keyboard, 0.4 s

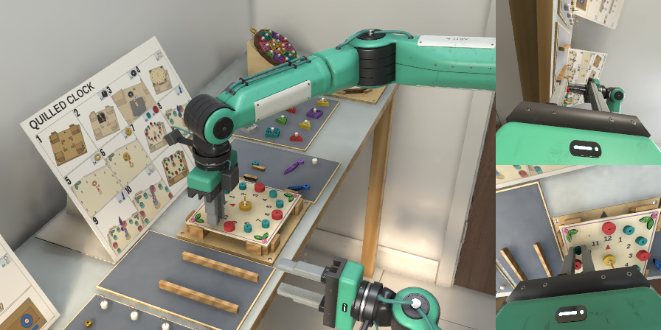R -79 722 920, -1 100 0, 42 0 91, 13. L 44 709 735, -91 -1 41, 0 -100 -1, 44. Base. Camera 768, -1 55 83, 100 3 0

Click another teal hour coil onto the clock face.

R> a1 r2 x13
